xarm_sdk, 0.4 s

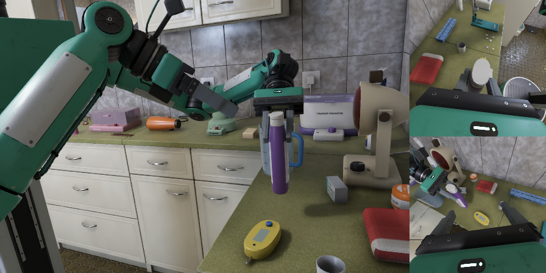R 630 -25 302, 65 45 -62, 58 -82 1, 110. L 692 138 195, 10 -76 -64, -99 -12 -1, 37. Camera 823 -497 395, -42 86 -28, 91 41 -10
right.set_servo_cartesian([629.7, -25.2, 302.0, 179.4, -52.0, 35.8])
right.set_gripper_position(850)
left.set_servo_cartesian([692.0, 137.6, 195.0, -179.0, -50.2, -84.0])
left.set_gripper_position(290)

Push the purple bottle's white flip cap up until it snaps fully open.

right.set_servo_cartesian([634.7, -8.1, 294.1, 179.4, -52.0, 35.8])
left.set_servo_cartesian([691.8, 137.4, 211.4, -179.5, -50.3, -68.0])
left.set_gripper_position(0)
